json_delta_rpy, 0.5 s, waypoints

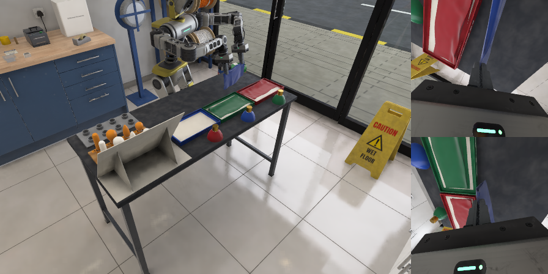R 433 -30 164, 25 -2 -97, -96 9 -25, 3. L 451 171 164, 24 -3 -97, -97 7 -24, 3. Base. Camera 1149 -1495 967, -39 66 -64, 86 51 0

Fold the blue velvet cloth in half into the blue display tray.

{"right": {"position": {"x": -0.1, "y": -1.4, "z": 0.0}}, "left": {"position": {"x": -0.3, "y": -1.0, "z": 0.0}, "grip": 0.00}, "base": {"forward": 0.0, "left": 0.0, "turn_left": -9.1}}
